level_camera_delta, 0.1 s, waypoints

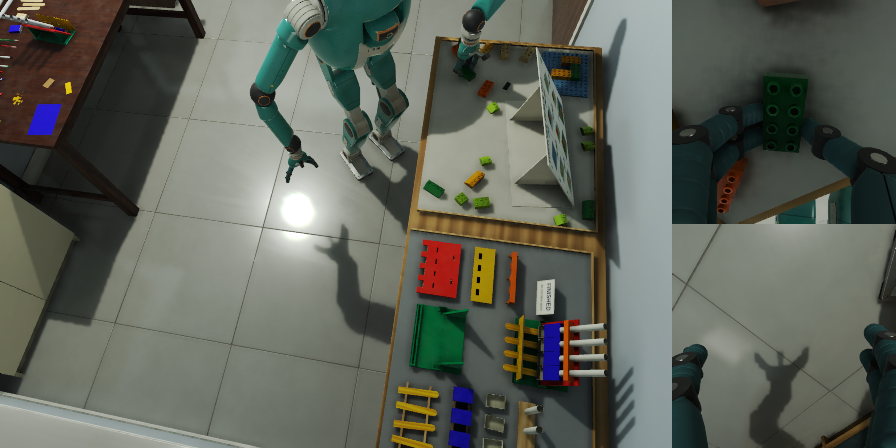R -359 1964 1143, -1 100 0, 84 1 54, 126, tips 0 -75 146, 12 74 147, -12 74 147. L 323 1497 1267, 0 100 0, -72 0 -70, 26, tips 0 21 145, 12 -22 147, -12 -23 146. Base. Camera 2304, -9 91 41, 99 10 0

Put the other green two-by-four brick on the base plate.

R500500500500499499500i500500500m500500500 L517471500500485500485t500470485i500527489m500525490 B500500500
